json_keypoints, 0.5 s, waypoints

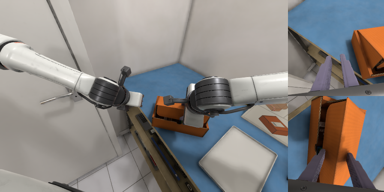R 489 -63 971, 54 2 -84, 84 2 54, 55. L 492 157 968, 66 -8 -75, -3 -100 8, 22. Base. Camera 150 24 1332, 72 21 -67, 28 -96 0
{"right": {"points": [423.9, -65.0, 1071.5, 457.5, -63.8, 950.4, 520.5, -62.1, 991.1]}, "left": {"points": [413.0, 166.7, 1057.7, 491.6, 136.0, 969.8, 492.8, 177.9, 966.3]}, "base": [0.0, 0.0, 0.000]}

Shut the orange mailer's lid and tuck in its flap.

{"right": {"points": [418.3, -65.4, 1058.4, 457.6, -64.4, 939.1, 517.9, -62.8, 981.9]}, "left": {"points": [413.5, 166.4, 1057.4, 492.1, 135.8, 969.6, 493.3, 177.7, 966.1]}}
